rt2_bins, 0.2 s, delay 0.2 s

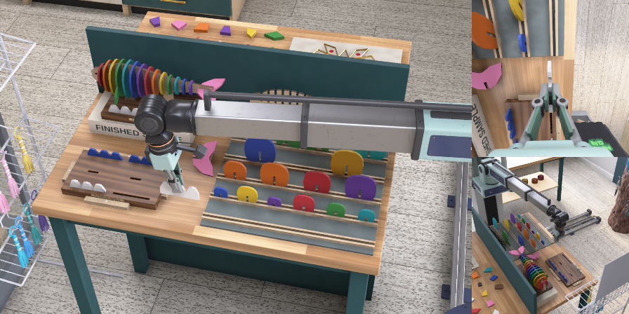R 900 108 91, -17 0 -99, -1 100 0, 5. Base. Camera 412 1236 1384, 20 -68 -70, -97 -25 -4

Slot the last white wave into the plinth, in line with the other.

0 161 127 124 128 128 128 255 128 128 128
